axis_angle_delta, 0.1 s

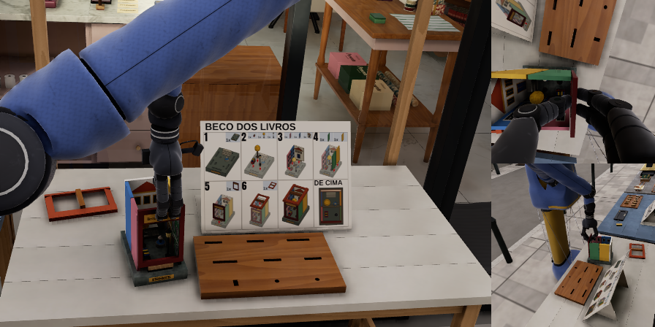R 496 -506 199, -3 -1 -100, -99 -11 3, 1, tips 0 -11 176, 15 12 178, -15 13 177. Base. Camera -678 -368 993, 84 -23 -49, -21 -97 8

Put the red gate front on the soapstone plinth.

position: 0.0 0.1 -0.1; rotation: -0.17 0.99 0.00 0.1; gripper: 0.0; thumb: 0.0 2.7 -1.4; index: 0.0 -2.2 -1.0; middle: 0.0 -2.0 -0.9
base: 0.0 0.0 0.0
